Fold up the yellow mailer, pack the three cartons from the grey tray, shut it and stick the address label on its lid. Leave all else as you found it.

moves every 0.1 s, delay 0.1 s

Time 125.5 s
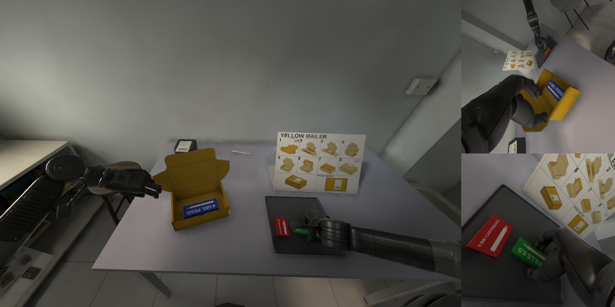C538 R583660325509600499523499597048t515515625i523579625m506578626r490540566l479539560e634578264 L432616333515593534401516500039t514480624i524426625m506426625r490460566l478461559e384597250 E485536

Rt500512500i500488500m500488500
R500502498t500500499i500497499m500499499
Rt501505498i499501499m500497498r500500499l500500499
Rt501511497i499499499m500495497r500500497l501500497
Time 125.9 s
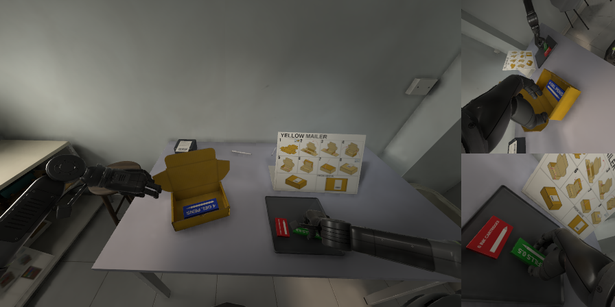C538 R583660325509600499523499597037t515520625i524572626m506572626r490540566l479539560e634578264 L432616333515593534401516500039t514480624i524426625m506426625r490460566l478461559e384597250 E485536

Rt501514498i499497500m500493498
Rt501512498i500496500r500500497l501501497
Rt500512498i500494499m500492498r500500497l501501497
hold
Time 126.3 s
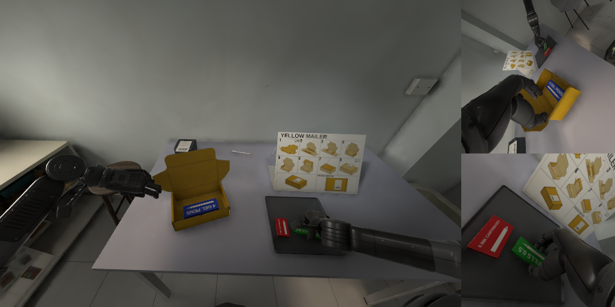C538 R583660325508600499523499597035t516522624i524573625m506572626r490540563l479540556e634578264 L432616333515593534401516500039t514480624i524426625m506426625r490460566l478461559e385597250 E485536

Rr500500497l500500498
R500498498
R498483499r500501497l500500498
R495465500
